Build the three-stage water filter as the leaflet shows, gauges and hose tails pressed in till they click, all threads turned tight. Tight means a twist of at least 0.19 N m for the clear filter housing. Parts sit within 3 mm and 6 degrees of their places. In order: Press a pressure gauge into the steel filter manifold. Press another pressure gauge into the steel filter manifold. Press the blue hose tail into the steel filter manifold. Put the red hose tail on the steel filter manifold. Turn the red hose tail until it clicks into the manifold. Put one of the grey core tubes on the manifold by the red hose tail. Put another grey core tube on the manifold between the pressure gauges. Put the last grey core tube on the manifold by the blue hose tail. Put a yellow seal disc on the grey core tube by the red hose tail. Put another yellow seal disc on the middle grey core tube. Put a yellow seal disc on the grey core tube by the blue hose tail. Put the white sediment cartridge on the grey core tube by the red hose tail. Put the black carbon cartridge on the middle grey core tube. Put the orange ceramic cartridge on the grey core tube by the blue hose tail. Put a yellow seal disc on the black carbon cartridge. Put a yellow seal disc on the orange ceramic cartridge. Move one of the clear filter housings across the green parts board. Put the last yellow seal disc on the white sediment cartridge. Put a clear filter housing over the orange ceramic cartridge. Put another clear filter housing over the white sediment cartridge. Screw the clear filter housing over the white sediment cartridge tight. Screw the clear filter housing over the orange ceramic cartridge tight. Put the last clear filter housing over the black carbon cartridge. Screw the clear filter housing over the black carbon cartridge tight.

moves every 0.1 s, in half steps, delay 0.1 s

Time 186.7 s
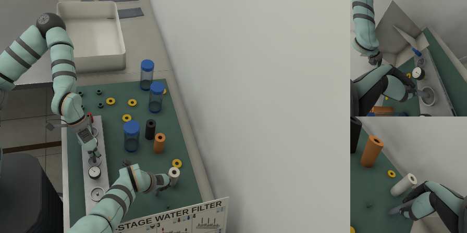C553 R519723335500600500594500535007t513528604i517549605m503546605e467643267 L460714358506600505433500575005t513470604i518455605m503450606e419652441

R465446508500492500500 Lt500501500i500498500m500499500
R432448516500484500500t500506498i500493498 L496498499t500502500i500497500m500498500
R411454515500478500500t500507498 Lt500502500i500497500m500497500
R402460511500472502500t500508497i500492497m501497498 L498494498t500506500i500492500m500494500
R397462503500470502500t500510497i499492497 L500472498t500507500i500490500m500493500
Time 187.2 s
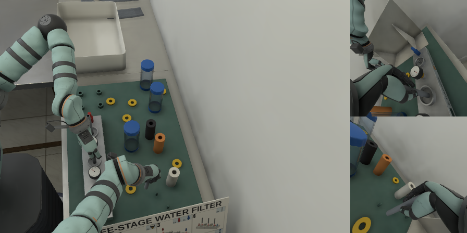C553 R507711337501600500590499544005t513529604i518550605m503545605e462636262 L460715358506600505433500575010t513472604i518452605m503448606e419652441

R396464497498470502500e468476465 L500446498
R395464490498468500500t501511497e465480461 L498424498
R398468483500470500500e468488453 L499410506
R406476473500476502500e471496448 L514424534498492500500
R419486467500480502500e479510447 L531448566498482502500m501501499
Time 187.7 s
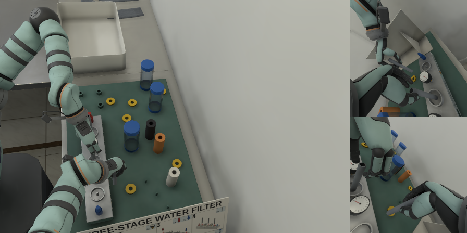C553 R479702335501600500574499568005t513529604i518549605m504545605e452630250 L460700359506600505433500575024t513479604i518443605m503441606e414645441

R451508474498486502500e500524462 L541474586498474502500
R479522485e511524482 L544492594496468501500
R493516493t500509497i500493498m500497499e509514494 L544506594496466503500
R496504499500498502500t500507497i500494498m500498499e504506499 L542514594498466502500
Rt500507498 L542518590498464500500
